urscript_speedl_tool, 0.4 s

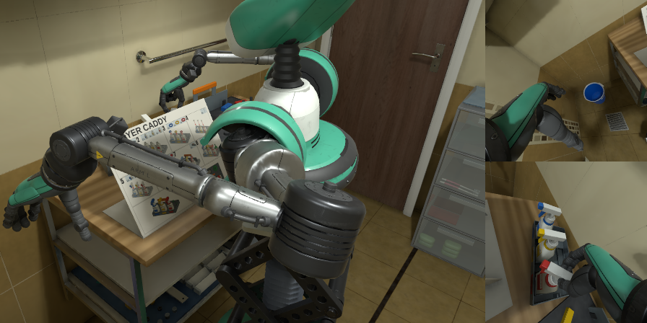R -230 616 1356, 3 100 -1, -100 3 -1, 14, tips 15 31 124, 23 60 125, 7 61 125, -9 40 61, -21 39 55. L -298 462 531, 1 100 0, 94 -1 -35, 96, tips 15 12 123, 21 -106 124, 4 -106 125, -12 -107 122, -28 -104 102. Base. Camera 797, 2 52 86, 100 -4 0

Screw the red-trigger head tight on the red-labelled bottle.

speedl(in_tool([0.000, 0.000, 0.001, -0.01, 0.01, 1.84]), a=5) # right
rq_move(254) # right
set_thumb([0.000, 0.000, 0.000]) # right
set_index([0.000, 0.000, 0.000]) # right
set_middle([0.000, 0.000, 0.000]) # right
set_ring([-0.002, 0.000, -0.008]) # right
set_little([-0.003, 0.003, -0.004]) # right
speedl(in_tool([0.000, 0.000, 0.000, 0.00, 0.00, 0.00]), a=5) # left
rq_move(0) # left
set_thumb([0.000, 0.000, 0.000]) # left
set_index([0.000, 0.000, 0.000]) # left
set_middle([0.000, 0.000, 0.000]) # left
set_ring([0.000, 0.000, 0.000]) # left
set_little([0.000, 0.000, 0.000]) # left
set_base([0.000, 0.000, 0.000])
